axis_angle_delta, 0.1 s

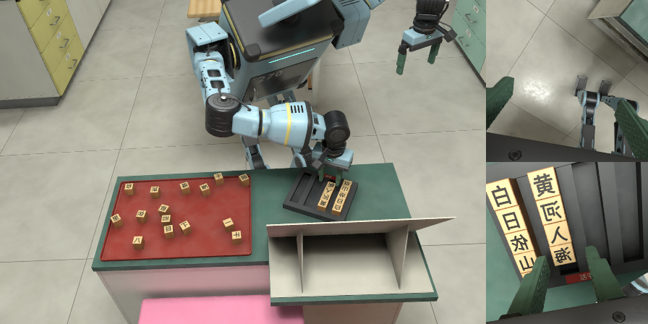R 547 -65 72, 0 -1 -100, -76 -66 1, 40. L 413 312 282, 0 0 -100, 0 -100 0, 110. Base. Camera 1286 -592 1056, -67 23 -71, 40 91 -8

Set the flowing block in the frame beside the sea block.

right position: -1.5 -3.1 0.5; rotation: 0.01 0.00 1.00 1.8
left position: 0.0 0.0 0.0
base: 0.0 0.0 0.0
